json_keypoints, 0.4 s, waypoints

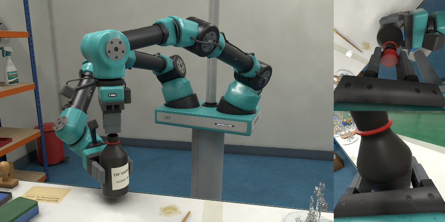R 820 12 834, 42 90 -12, 91 -42 0, 70. L 818 7 954, 1 0 -100, -73 -68 -1, 32. Camera 1363 428 1163, -87 -43 -25, -44 90 0
{"right": {"points": [769.2, -95.7, 847.8, 779.0, 31.3, 833.7, 860.6, -6.9, 833.8]}, "left": {"points": [816.8, 7.1, 1074.0, 799.0, -10.9, 953.8, 837.3, 24.9, 954.2]}}

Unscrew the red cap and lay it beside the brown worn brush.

{"right": {"points": [783.9, -99.4, 845.4, 797.7, 25.6, 831.5, 870.4, -8.1, 831.6]}, "left": {"points": [808.5, 48.8, 1089.0, 802.9, 41.1, 969.0, 817.5, 54.7, 969.1]}}
